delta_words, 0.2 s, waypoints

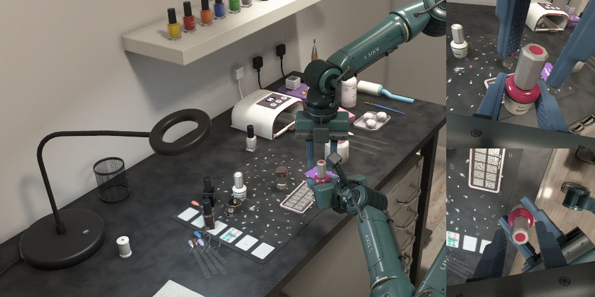R 166 653 1021, 0 100 0, 98 0 -20, 37. L 165 709 1029, -29 33 90, 95 -1 31, 35. Camera 824, -4 50 86, 100 8 0

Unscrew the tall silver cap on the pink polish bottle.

R right 1 down 11 tipaway 0 L right 0 close 35
